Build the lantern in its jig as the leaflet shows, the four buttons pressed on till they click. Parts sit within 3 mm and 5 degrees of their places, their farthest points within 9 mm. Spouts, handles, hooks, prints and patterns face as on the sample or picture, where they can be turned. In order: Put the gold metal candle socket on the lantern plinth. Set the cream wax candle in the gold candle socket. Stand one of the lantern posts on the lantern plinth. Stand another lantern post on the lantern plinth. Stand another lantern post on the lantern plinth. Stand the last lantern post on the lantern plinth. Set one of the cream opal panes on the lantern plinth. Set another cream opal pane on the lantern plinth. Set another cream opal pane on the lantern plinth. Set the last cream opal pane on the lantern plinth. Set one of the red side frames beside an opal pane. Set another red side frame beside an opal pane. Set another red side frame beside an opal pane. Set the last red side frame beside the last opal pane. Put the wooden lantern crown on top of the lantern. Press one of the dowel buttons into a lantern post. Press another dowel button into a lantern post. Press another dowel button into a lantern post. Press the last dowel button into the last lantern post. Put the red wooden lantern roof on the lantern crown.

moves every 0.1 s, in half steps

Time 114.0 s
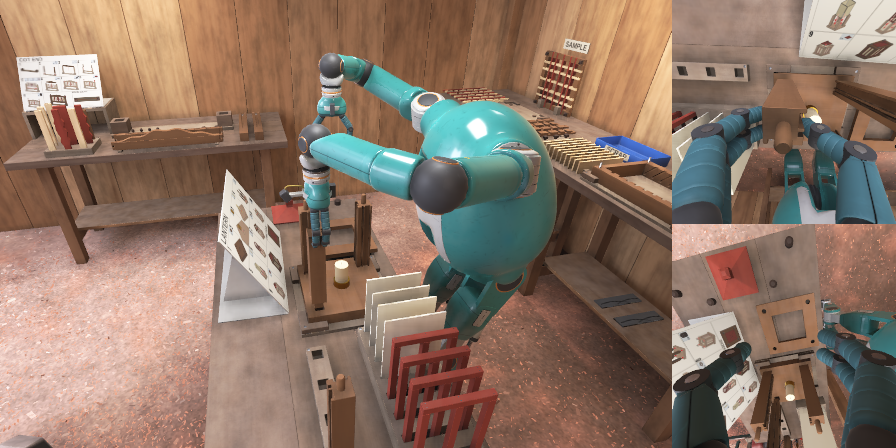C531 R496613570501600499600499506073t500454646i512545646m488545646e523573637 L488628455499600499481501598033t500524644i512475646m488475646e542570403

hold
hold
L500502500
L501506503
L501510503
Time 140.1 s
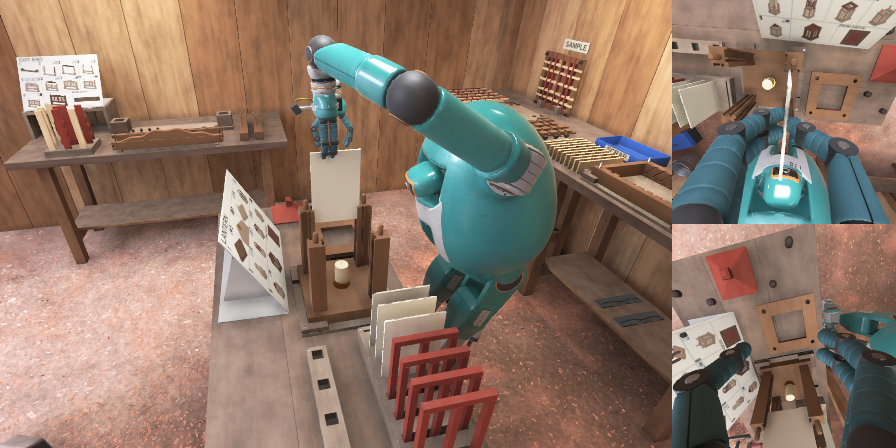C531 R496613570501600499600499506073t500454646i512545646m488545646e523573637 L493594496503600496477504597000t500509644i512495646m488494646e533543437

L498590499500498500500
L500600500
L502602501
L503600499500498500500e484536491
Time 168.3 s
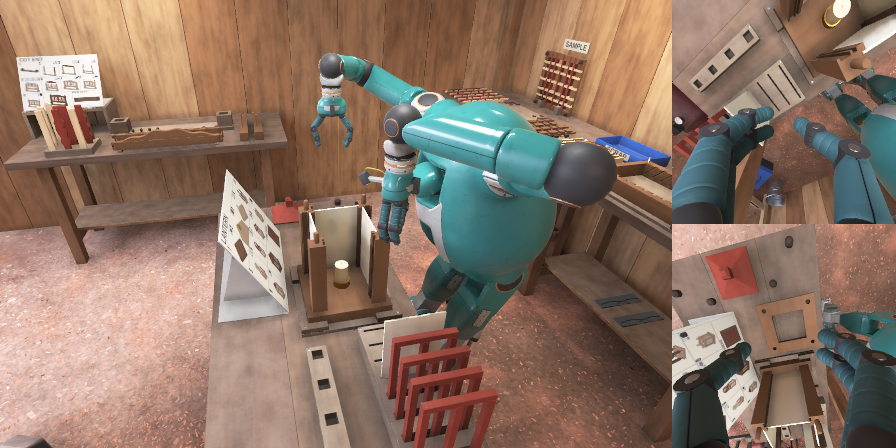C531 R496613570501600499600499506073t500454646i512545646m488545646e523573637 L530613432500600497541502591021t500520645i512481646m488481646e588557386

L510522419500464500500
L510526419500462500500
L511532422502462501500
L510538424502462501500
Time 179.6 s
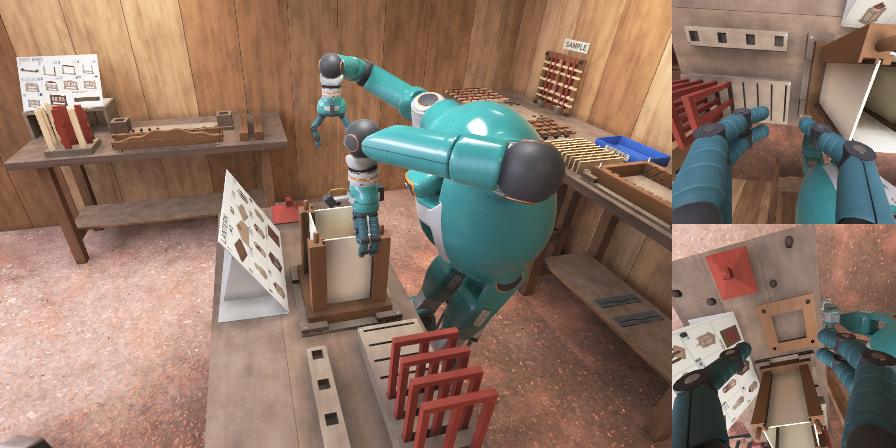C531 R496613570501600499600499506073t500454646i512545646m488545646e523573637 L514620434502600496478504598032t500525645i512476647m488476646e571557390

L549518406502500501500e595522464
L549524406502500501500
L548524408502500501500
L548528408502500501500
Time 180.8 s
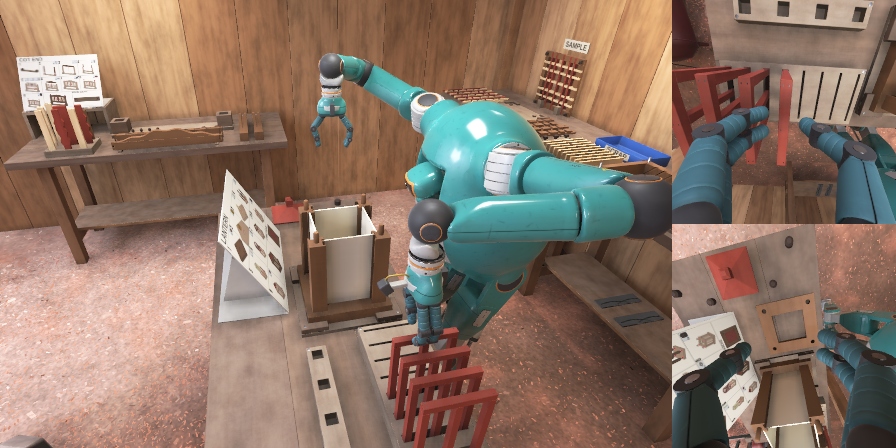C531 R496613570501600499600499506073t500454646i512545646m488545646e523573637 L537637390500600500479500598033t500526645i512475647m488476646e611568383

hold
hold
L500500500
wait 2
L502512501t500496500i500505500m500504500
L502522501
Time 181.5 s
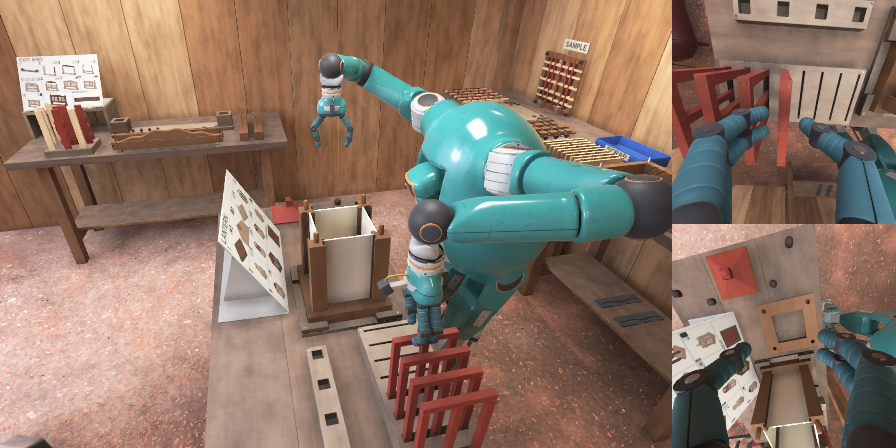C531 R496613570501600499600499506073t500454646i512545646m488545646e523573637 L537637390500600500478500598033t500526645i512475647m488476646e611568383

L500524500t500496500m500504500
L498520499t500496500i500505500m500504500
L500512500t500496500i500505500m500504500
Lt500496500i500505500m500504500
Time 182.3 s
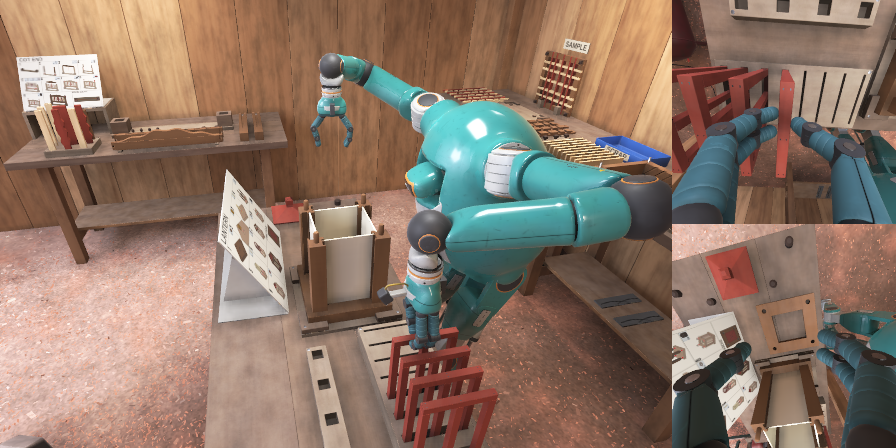C531 R496613570501600499600499506073t500454646i512545646m488545646e523573637 L537642390500600500478500598012t500516645i512487647m488485646e610568383

Lt500501500i500500499m500504500
Lt500499500i500502499m500499500
Lt500487495i500510496m500508497
Lt500475488i500519492m500516493
Lt500469481i500525487m500524488
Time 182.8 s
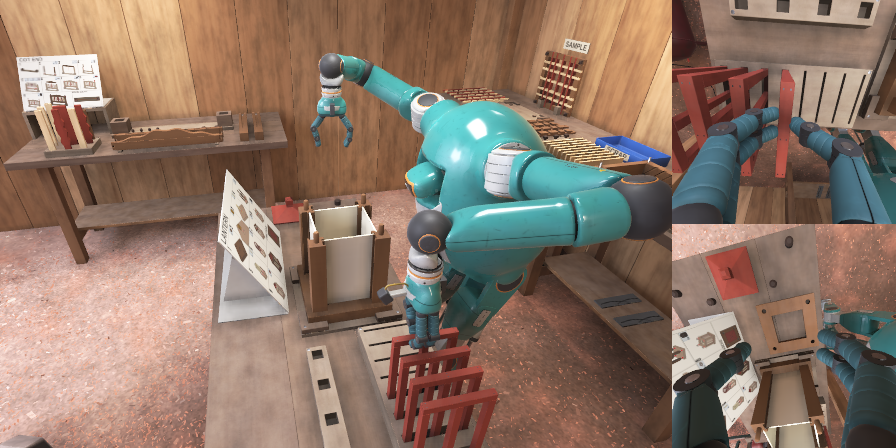C531 R496613570501600499600499506073t500454646i512545646m488545646e523573637 L537642390500600500478500598009t500514645i512488646m488487646e610568383

Li500525487
Li500526487
hold
L500496500t500471483
L500484500
L500468500
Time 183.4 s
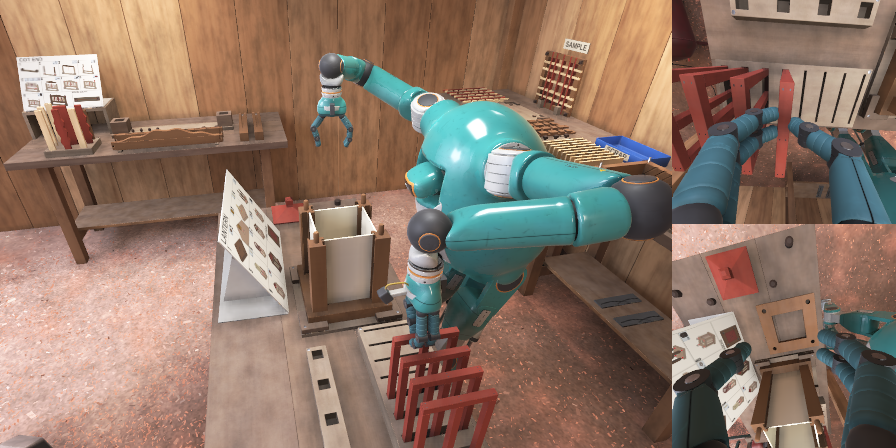C531 R496613570501600499600499506073t500454646i512545646m488545646e523573637 L537641390500600500478500598007t500512645i512488646m488488646e610568383

L500452500
L499438502
L495424506502500501500
L491416516504500500500
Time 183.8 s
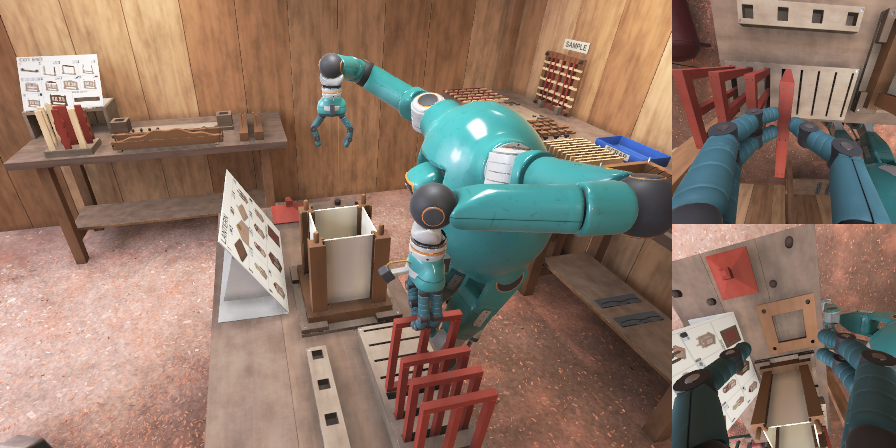C531 R496613570501600499600499506073t500454646i512545646m488545646e523573637 L537630390500600500478500598007t500512645i512488646m488488646e611568383

L485414533505500498500
L478416549505500498500
L469422563504500500500
L467428568504500500500
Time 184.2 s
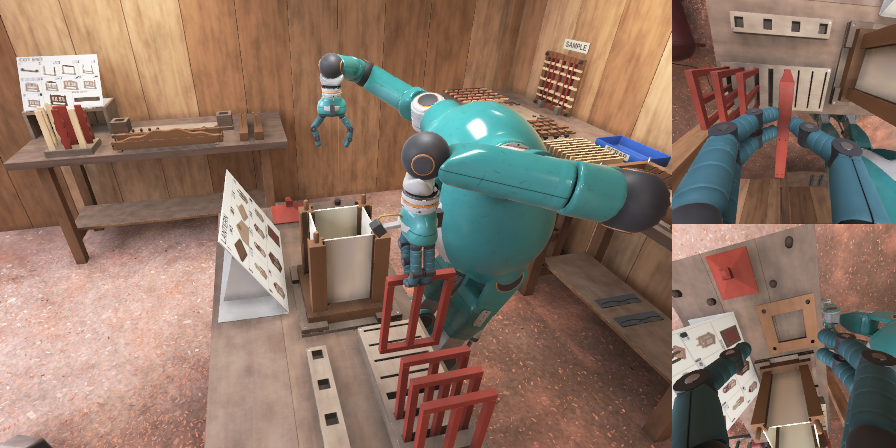C531 R496613570501600499600499506073t500454646i512545646m488545646e523573637 L532610401500600503478497598007t500512645i512488646m488488646e604565383

L466430570504500500500e442472507
L466430570506500501500e442466511
L467430573506500501500e440462517
L469434574505500498500
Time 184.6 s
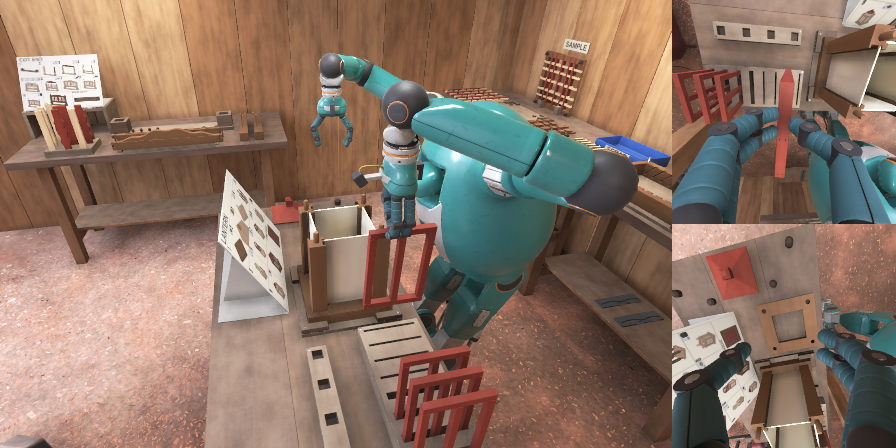C531 R496613570501600499600499506073t500454646i512545646m488545646e523573637 L525595416500600507478493597007t500512645i512488646m488488646e592558385

L467434573505500498500
L466436575506500501500
L469436578506500501500
L471438579504500500500
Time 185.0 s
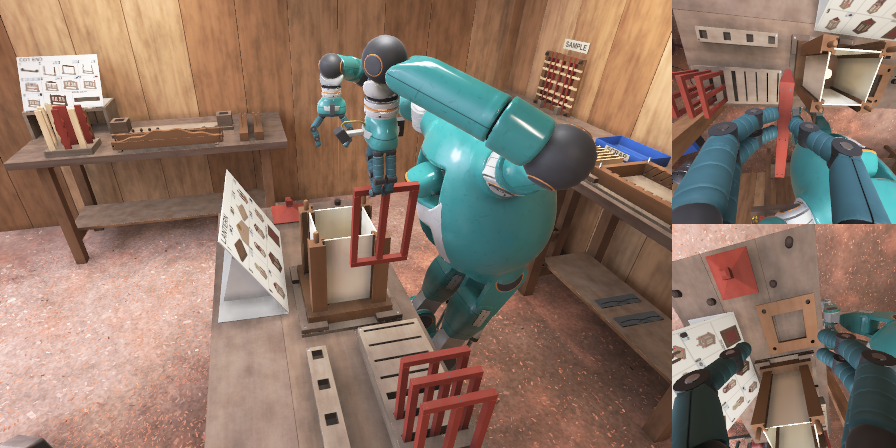C531 R496613570501600499600499506073t500454646i512545646m488545646e523573637 L519582430500599511478490597007t500512645i512488646m488488646e578551391

L470442581504500500500t500472483m500524487e443458544
L469444583504500500500e447458549
L468448586506500501500e447460553
L467456588
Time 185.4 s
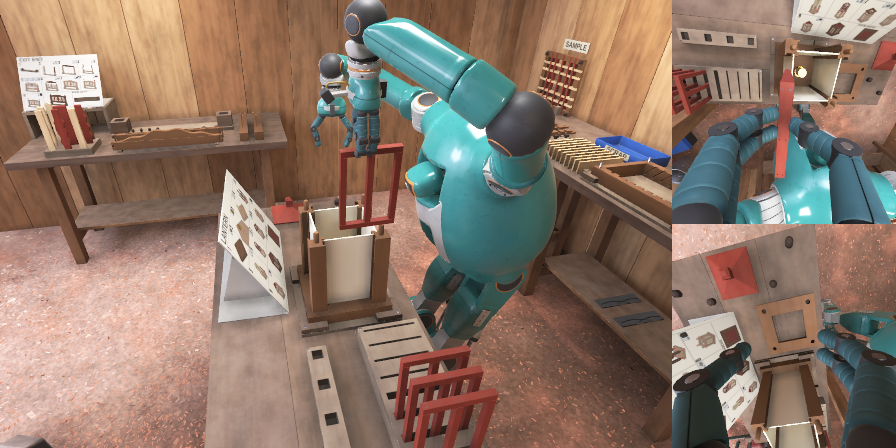C531 R496613570501600499600499506073t500454646i512545646m488545646e523573637 L512569450501599514478486597007t500512645i512488646m488488646e566542401

L464462589504500500500
L461472592506500501500
L458484593506500501500
L456496592506500501500e453484564
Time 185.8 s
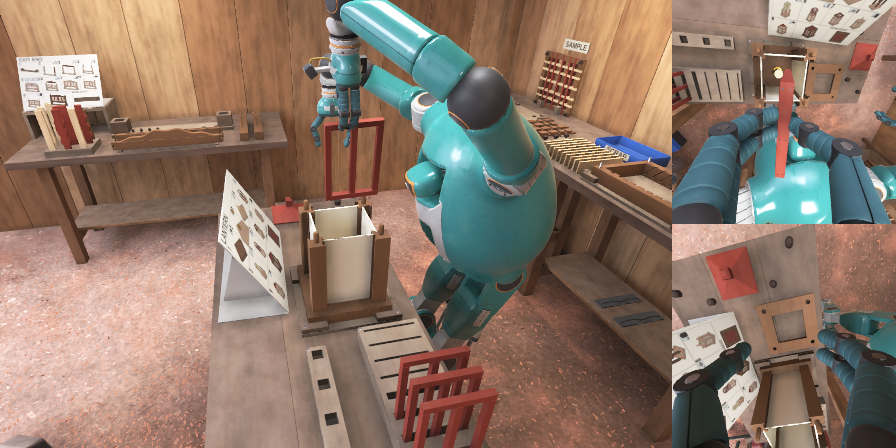C531 R496613570501600499600499506073t500454646i512545646m488545646e523573637 L504562468501599517478483596007t500512645i512488646m488488646e553536415

L455514589506500501500e455492561
L458530582e459502552
L471552555504500500500
L484564526
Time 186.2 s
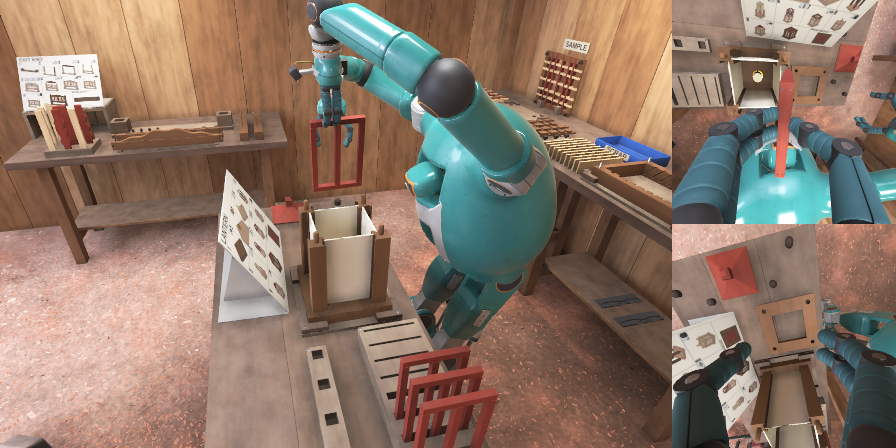C531 R496613570501600499600499506073t500454646i512545646m488545646e523573637 L495567486501598520479480596007t500512645i512488646m488488646e544537425

L495556506504500502500
L500536500
L502516501
L500506500
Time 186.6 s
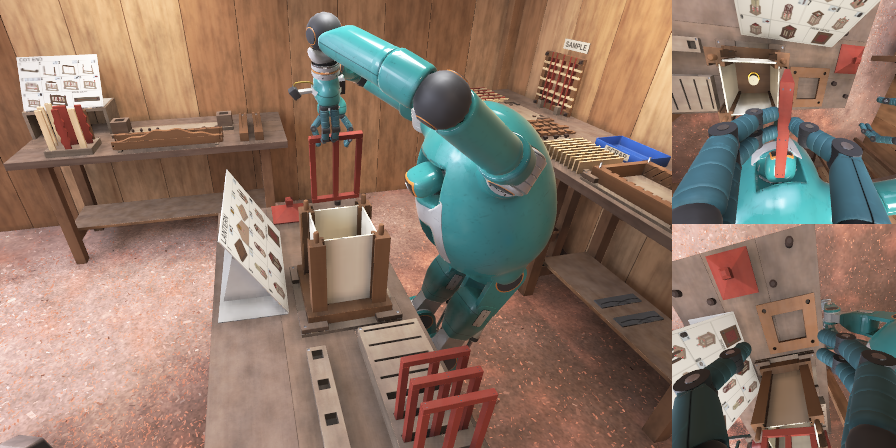C531 R496613570501600499600500506073t500454646i512545646m488545646e523573637 L494577488500598522479478595007t500512645i512488646m488488646e543540422

hold
hold
hold
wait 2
L500504500498498499500
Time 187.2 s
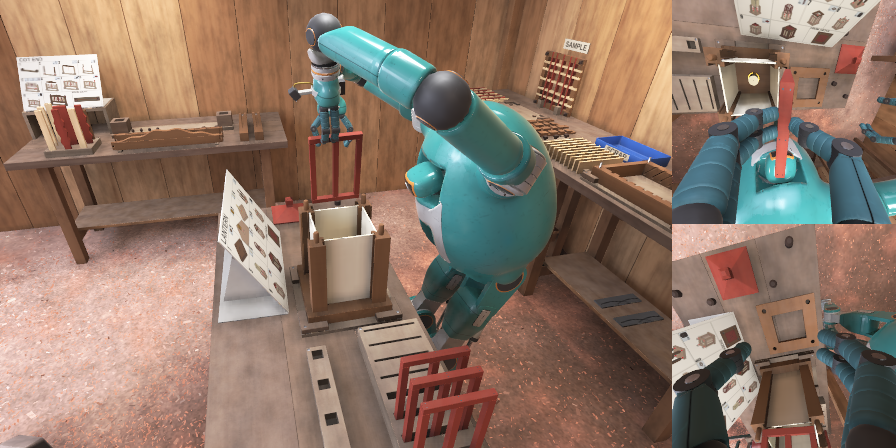C531 R496613570501600499600499506073t500454646i512545646m488545646e523573637 L494577488500598522479478595007t500512645i512488646m488488646e543540422

L498508499496498498500
L497508501
L499508502
L500508500
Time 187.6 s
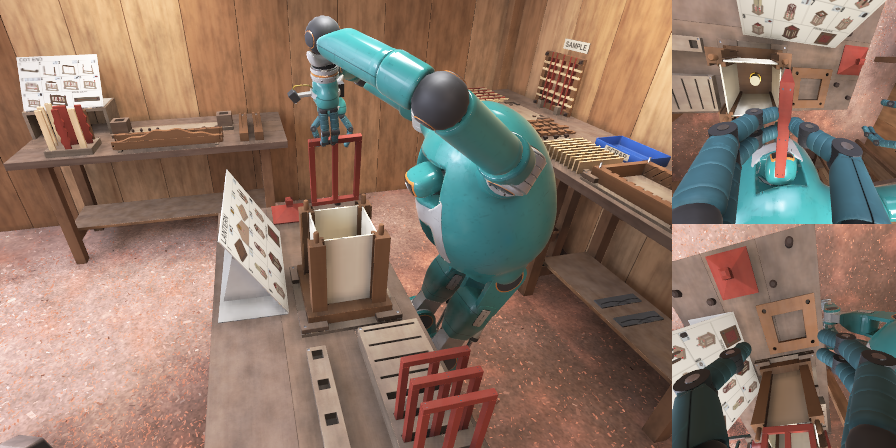C531 R496613570501600499600499506073t500454646i512545646m488545646e523573637 L494579488501598521478480595007t500512645i512488646m488488646e543540423

L501506498
L499504497
L498502495
L498500495
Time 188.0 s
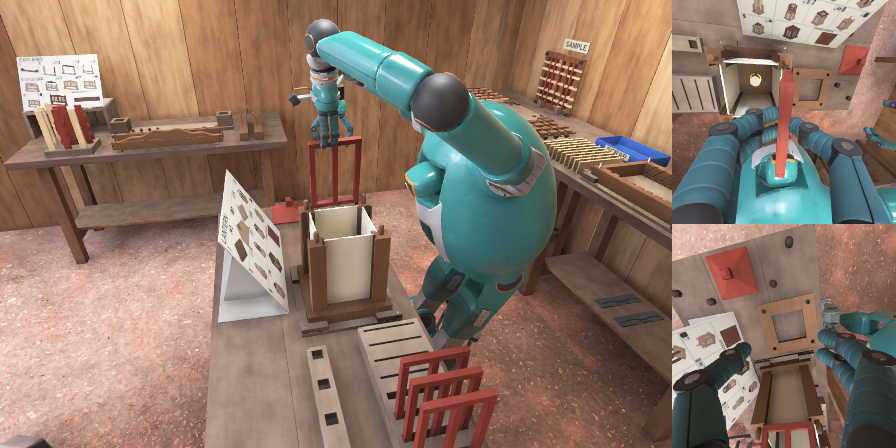C531 R496613570501600499600499506073t500454646i512545646m488545646e523573637 L494580487501598521478480595007t500512645i512488646m488488646e543541422

L497498497498500499500
L499500506493498501500
L502502521488498501500
L502502529487500501500
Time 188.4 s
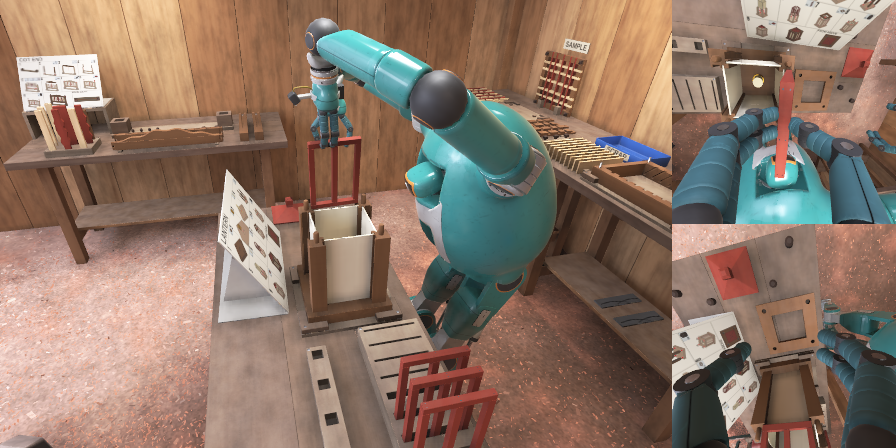C531 R496613570501600499600499506073t500454646i512545646m488545646e523573637 L493581489500599516477484596007t500512645i512488646m488488646e542540425

L502502529487500501500
L501500518491500500500
hold
L501500498
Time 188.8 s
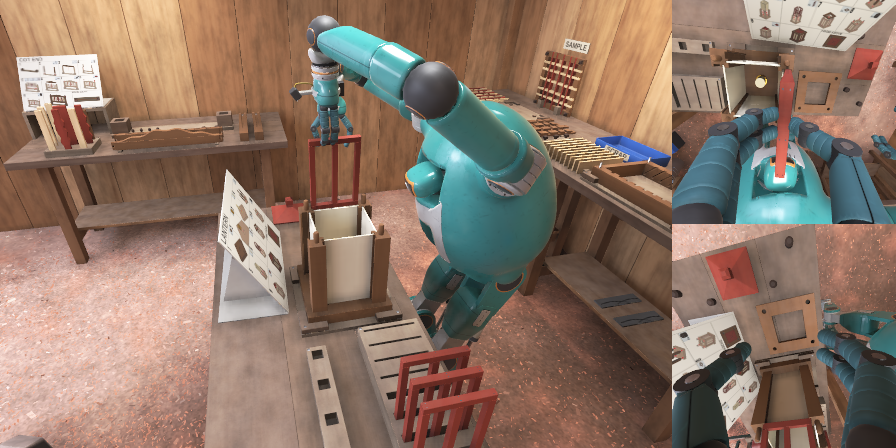C531 R496613570501600499600499506073t500454646i512545646m488545646e523573637 L494581493500600509477491597007t500512645i512488646m488488646e540538431

hold
L501500503
L499504517492500499500e495492526
L497510531486500498500e489488548
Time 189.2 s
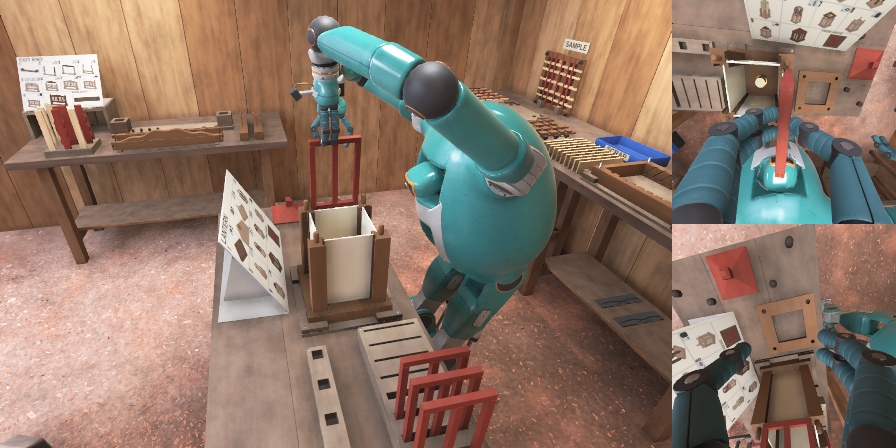C531 R496613570501600499600499506073t500454646i512545646m488545646e523573637 L494581494500600508477493597007t500512645i512488646m488488646e539538432

L496518538483500499500
L497526531486500498500
L499538517490500498500
L498548504
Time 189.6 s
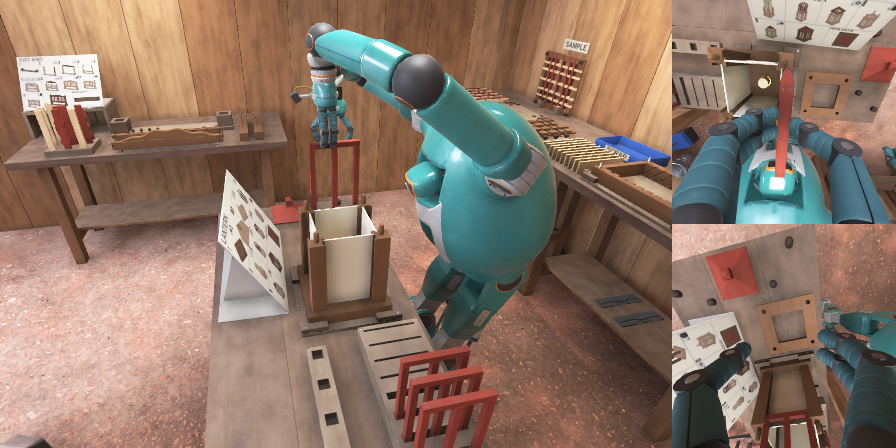C531 R496613570501600499600499506073t500454646i512545646m488545646e523573637 L493586500502600498477503597007t500512645i512488646m488488646e536537442

L500568500
L500586500502500501500
L500596500e482530485
L500596500e484528491
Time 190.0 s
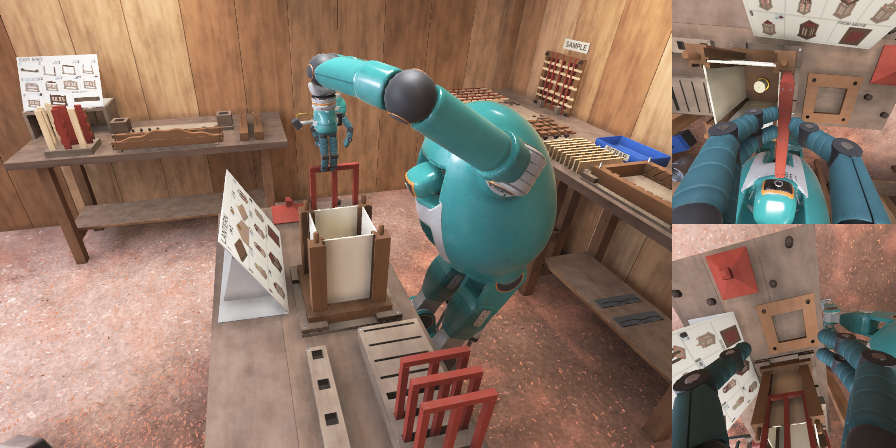C531 R496613570501600499600499506073t500454646i512545646m488545646e523573637 L493605500502600497477503597007t500512645i512488646m488488646e533543439

L502596501
L500590500
L501574498
L500552500
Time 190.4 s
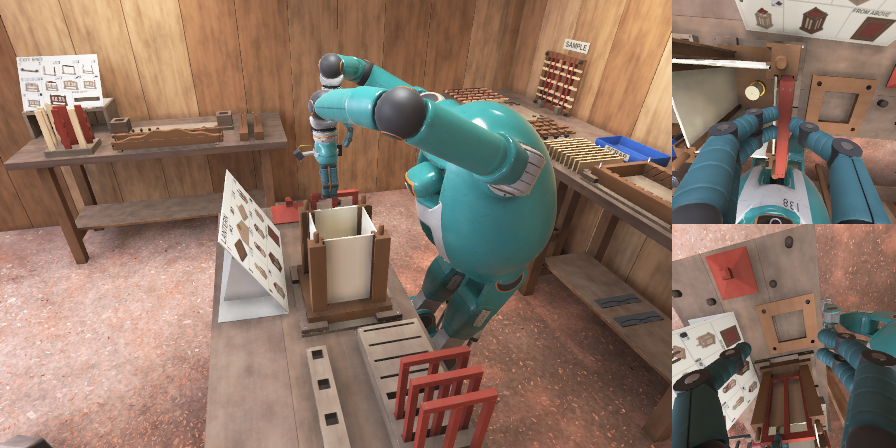C531 R496613570501600499600499506073t500454646i512545646m488545646e523573637 L493622500502600497477503597007t500512645i512488646m488488646e528551438

L500536500
L500526500
L500512500
hold
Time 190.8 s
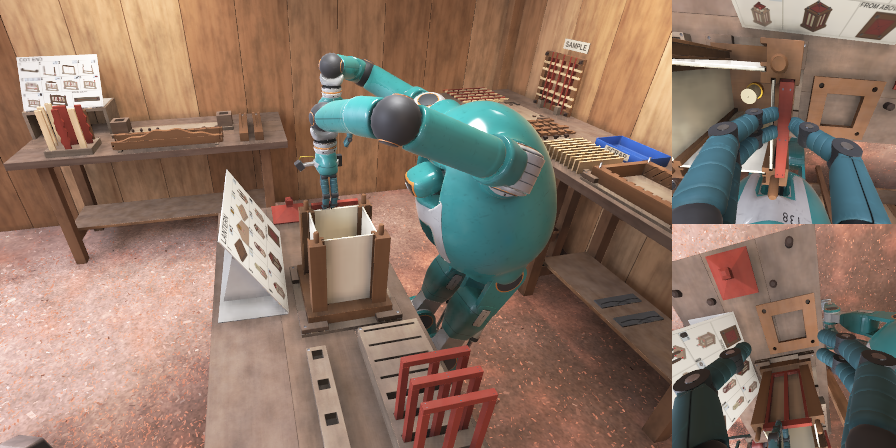C531 R496613570501600499600499506073t500454646i512545646m488545646e523573637 L493629500502600498477503597007t500512645i512488646m488488646e527553438

hold
Lt500478489i500520492m500519491
L500496500t500492497i500507498m500507498
L500482500t500501500i500499500m500499500
L500468500t500502500i500498500m500498500
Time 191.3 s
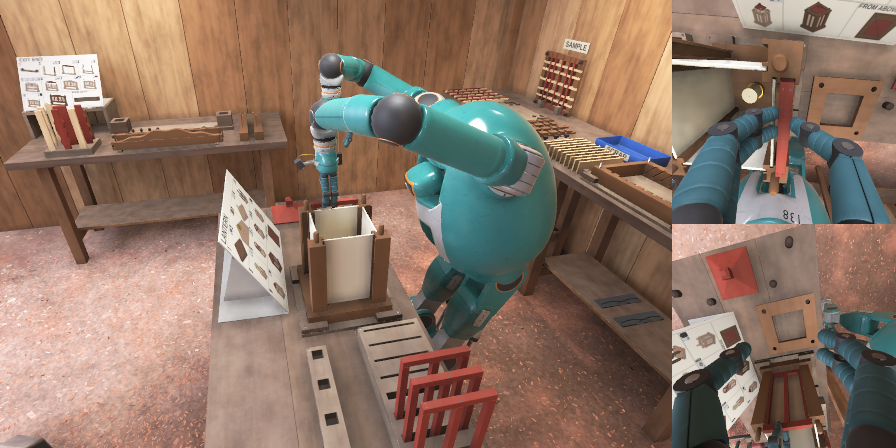C531 R496613570501600499600499506073t500454646i512545646m488545646e523573637 L493627500502600498477503597011t500515645i512487647m488486647e527553437

L502454495t500503499i500497499m500497499
L506448481t500503499i500496499m500496499
L513456451t500510500i500489500m500490500
L522470422e541480433
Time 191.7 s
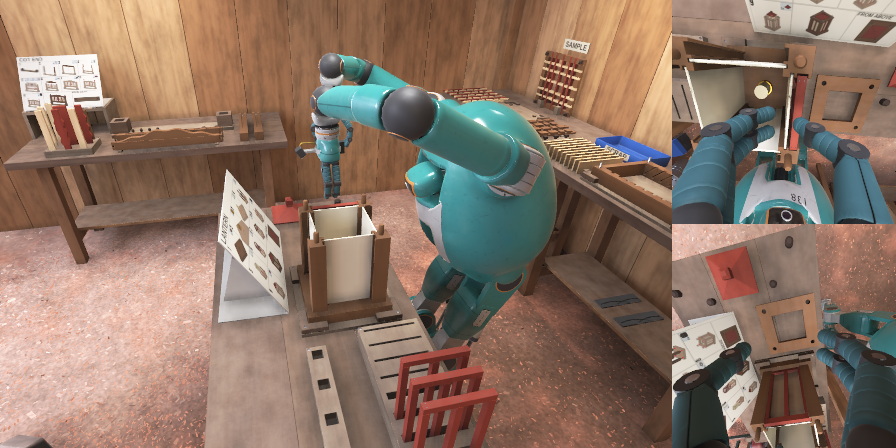C531 R496613570501600499600499506073t500454646i512545646m488545646e523573637 L495618493501600498477503597023t500521645i512480646m488480646e531549433

L527474407m500493501e550482424
L528476403
L529482401500500500500
L531486402t500501500
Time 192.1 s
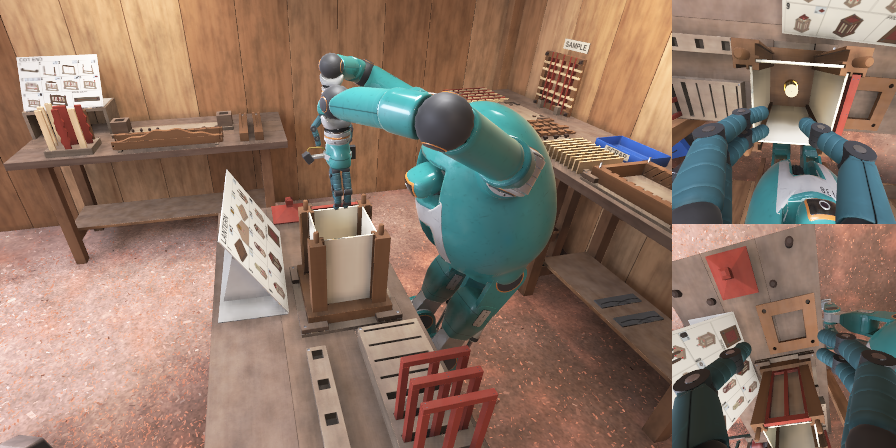C531 R496613570501600499600499506073t500454646i512545646m488545646e523573637 L501613472501600498477502597033t500525645i512475647m488476647e543547415

L534494401
L536502402e571510431
L537508405e573514436
L538510405500502500500e576522438
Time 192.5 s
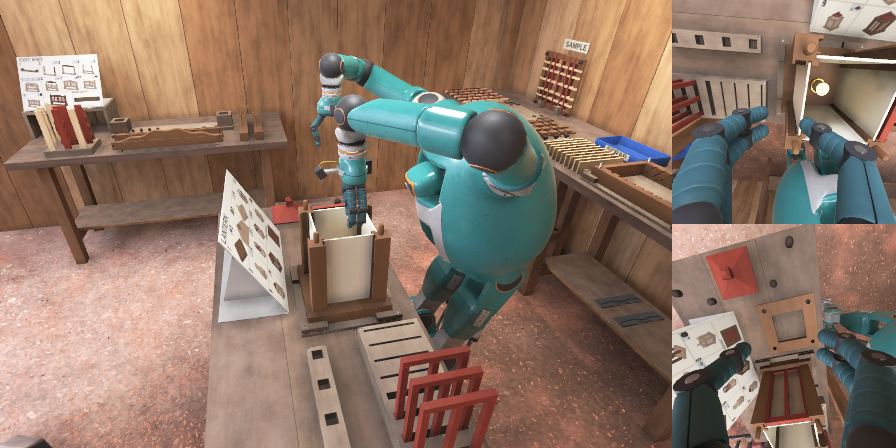C531 R496613570500600499600500506073t500454646i512545646m488545646e523573637 L508613453501600498477502597033t500526645i512475647m488476647e559549400

L539518404e577530442
L538516405500500500500e581524451
L540522406
L539522408500500500500
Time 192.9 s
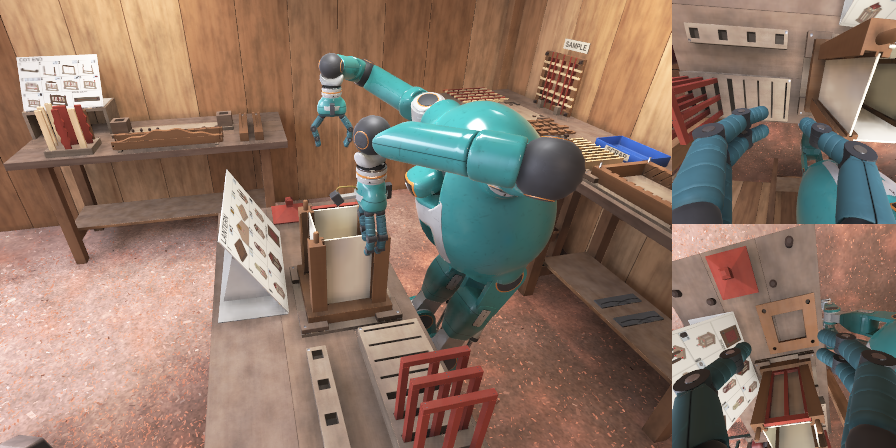C531 R496613570501600499600499506073t500454646i512545646m488545646e523573637 L518618430500600499478501598033t500526645i512475647m488476647e576556389

L539524408
L542524407500500500500
L542524407
L539526408500502500500
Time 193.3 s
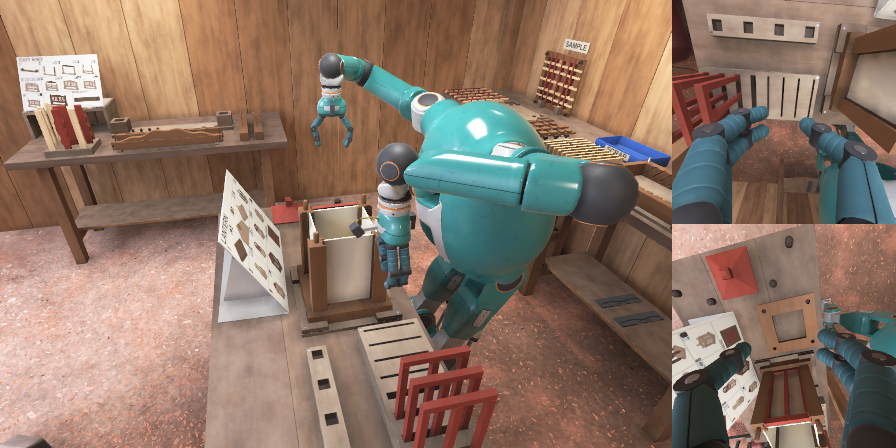C531 R496613570501600499600499506073t500454646i512545646m488545646e523573637 L526622413500600500478501598033t500526645i512475647m488476647e594563383

L538526407
L538526407500500500500
L538526407
L537528409
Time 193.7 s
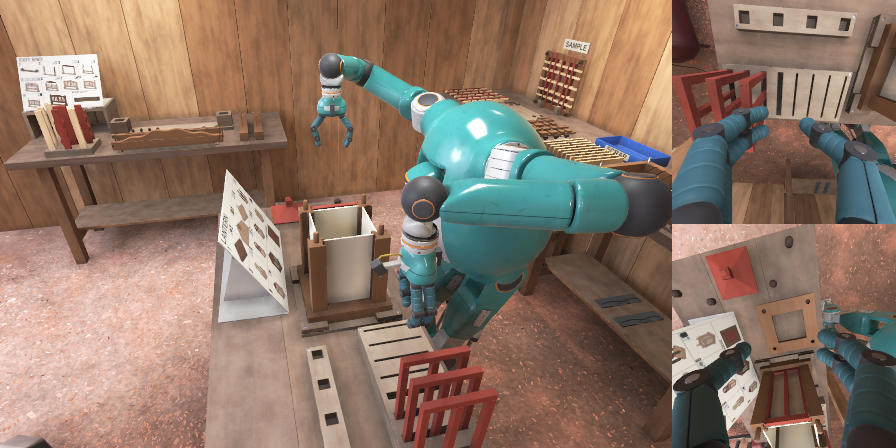C531 R496613570501600499600499506073t500454646i512545646m488545646e523573637 L535629390500600500479500598033t500526645i512475647m488476647e608567383

L533530418
L527530435e528514502
L515530463
L503528488
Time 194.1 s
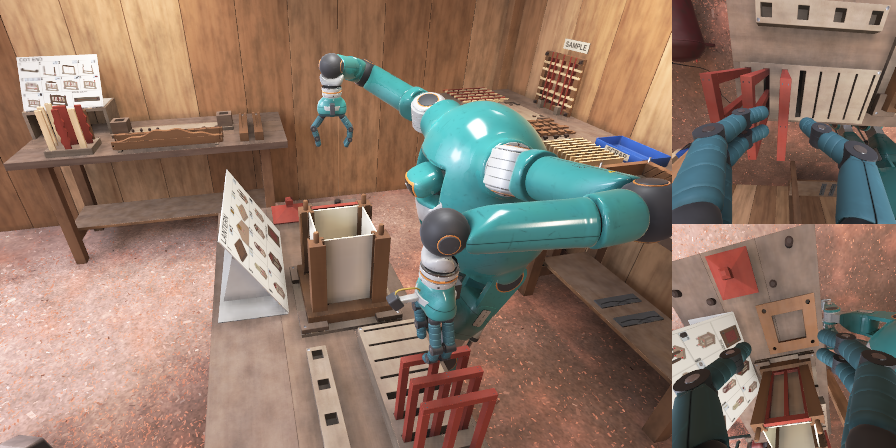C531 R496613570501600499600499506073t500454646i512545646m488545646e523573637 L539634379500600500479500598033t500526645i512475647m488476647e614570383

L501518498500500500500
L499506502
hold
hold
hold
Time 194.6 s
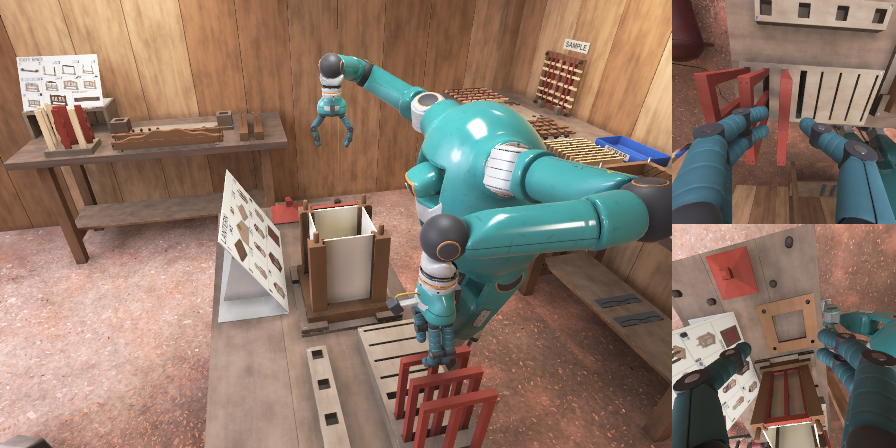C531 R496613570501600499600499506073t500454646i512545646m488545646e523573637 L540637379500600500479500598033t500526645i512475647m488476647e614570383

L500510500t500496500i500505500m500505500
L500522500
L500526500t500496500i500505500m500505500
L500520500t500496501i500506500m500505500
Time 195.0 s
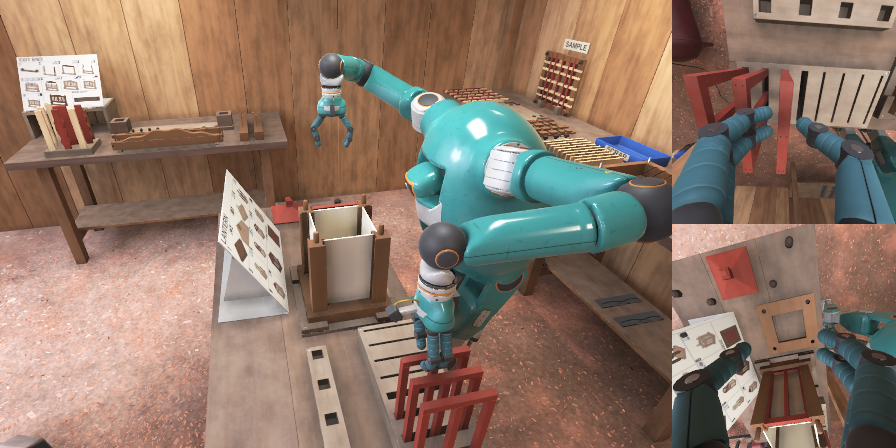C531 R496613570501600499600499506073t500454646i512545646m488545646e523573637 L540641379500600500479500598025t500522645i512480647m488480647e613570383

L500512500t500496501i500505500m500505500
Lt500496500i500505500m500505500
Lt500494500i500506500m500505500
Lt500494500i500506500m500505500
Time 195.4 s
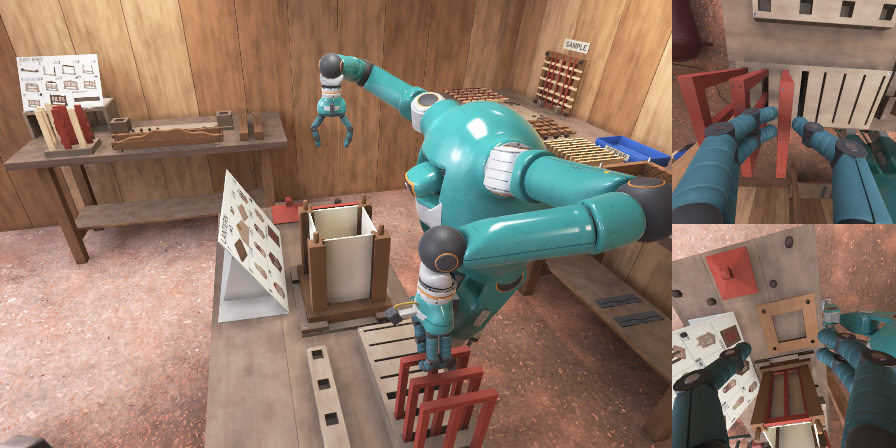C531 R496613570501600499600499506073t500454646i512545646m488545646e523573637 L540642379500600500479500598014t500517646i512486647m488486647e613570383

Lt500495500i500506500m500505500
Lt500499500i500501500m500502500
Lt500488494i500509496m500509496
Lt500476487i500518491m500517491
Lt500468480i500525486m500524487
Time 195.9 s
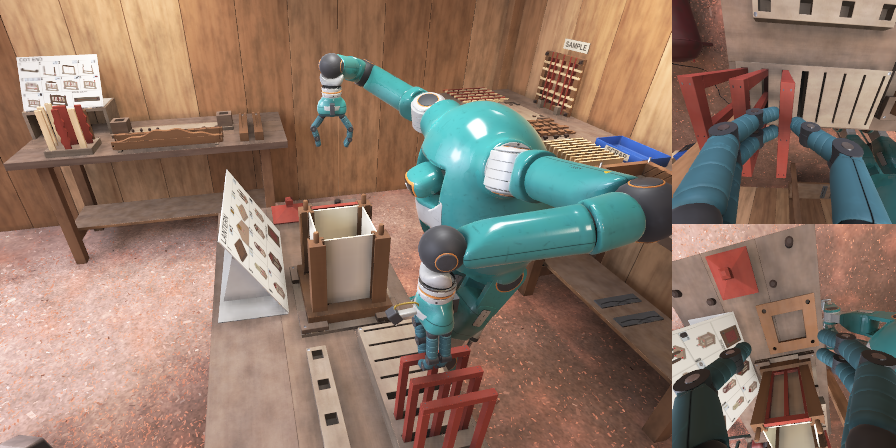C531 R496613570501600499600499506073t500454646i512545646m488545646e523573637 L540642379500600500479500598008t500514645i512489646m488488646e613570383

Lt500470482i500524487
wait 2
L499484502
L499466502
L500448500
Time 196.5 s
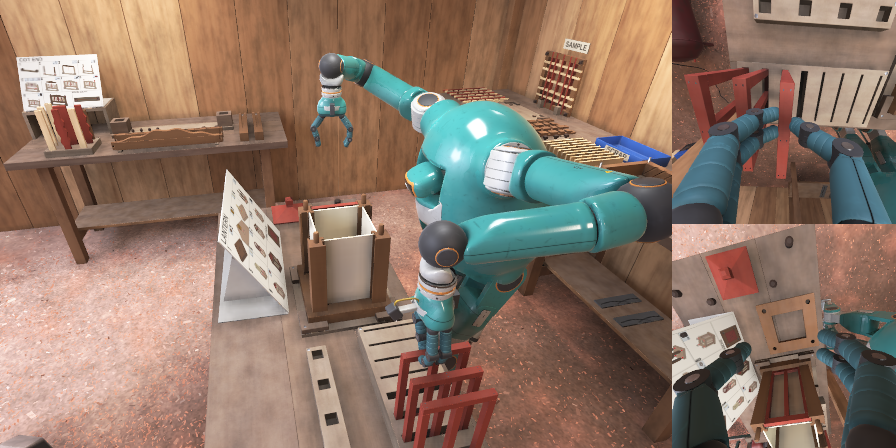C531 R496613570501600499600499506073t500454646i512545646m488545646e523573637 L540639379500600500479500598007t500513645i512489646m488489646e614569383

L498436504500496500500
L488430526503484499500
L479430547504472500500
L471428559504468500500
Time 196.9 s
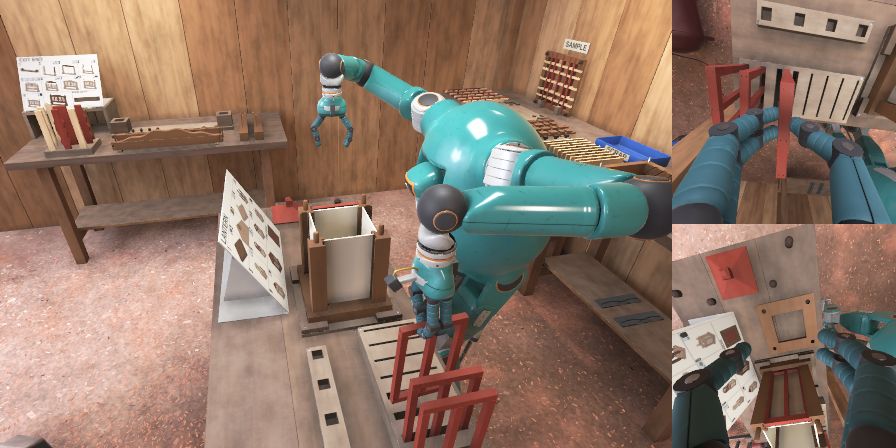C531 R496613570501600499600499506073t500454646i512545646m488545646e523573637 L537624384500600501468499595007t500513645i512489646m488488646e612568383

L469424565504466500500
L467424568506464501500
L469424569505462502500
L467424568504462502500
